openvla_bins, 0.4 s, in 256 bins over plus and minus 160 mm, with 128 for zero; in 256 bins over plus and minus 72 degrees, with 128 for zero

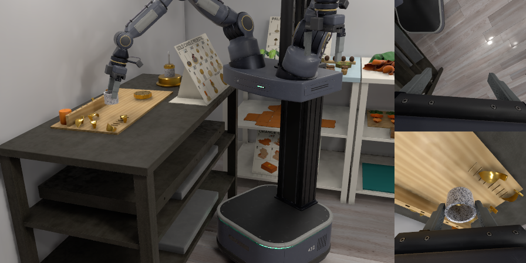R -352 -156 1765, -25 95 21, 45 31 -84, 57. L 383 -236 1309, 3 93 36, 54 29 -79, 110. Base. Camera 581, -3 -93 -35

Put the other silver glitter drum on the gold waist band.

155 77 188 128 132 129 113 128 128 128 128 128 128 255 128 128 128
